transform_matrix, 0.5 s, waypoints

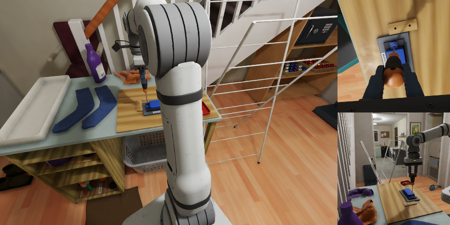R 552 -114 197, -1 -1 -100, 89 -45 0, 27. Camera -8 106 568, 60 -38 -70, -53 -85 0
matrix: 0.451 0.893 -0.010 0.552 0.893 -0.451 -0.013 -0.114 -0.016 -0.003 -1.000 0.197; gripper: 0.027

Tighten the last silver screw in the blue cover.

matrix: 0.188 0.982 -0.010 0.551 0.982 -0.188 -0.004 -0.114 -0.006 -0.009 -1.000 0.202; gripper: 0.018
